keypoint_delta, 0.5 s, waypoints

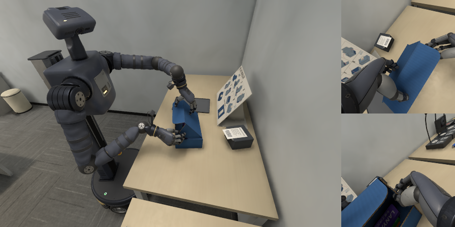R 31 604 583, 83 37 42, 45 -1 -89, 1, tips 15 37 124, 21 54 125, 4 52 125, -12 55 121, -27 50 109. L 45 538 723, -26 96 12, -86 -29 42, 81, tips 15 1 125, 21 -95 126, 4 -94 126, -13 -95 121, -27 -96 107. Base. Camera 721, -4 62 79, 100 6 0

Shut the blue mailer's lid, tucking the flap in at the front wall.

R500501500497501503501501495t503513495i499489495m500497499r500500500l500500500 L497502502538514481477489512t501469498i499516501m500508499r500505500l500504501 B500500500
